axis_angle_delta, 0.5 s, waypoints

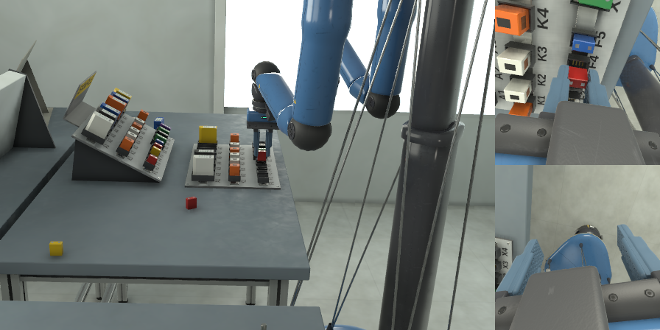R 364 -384 143, 17 -10 -98, -57 -82 -2, 94. L 354 -12 57, 0 1 -100, -84 -55 0, 23. Base. Camera -440 1363 588, 49 -80 -34, -85 -53 4

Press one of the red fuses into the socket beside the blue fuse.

right position: 0.0 0.1 0.0
left position: 0.1 -0.1 -0.4; rotation: -0.93 -0.38 0.03 0.4; gripper: 0.0
base: 0.0 0.0 0.0
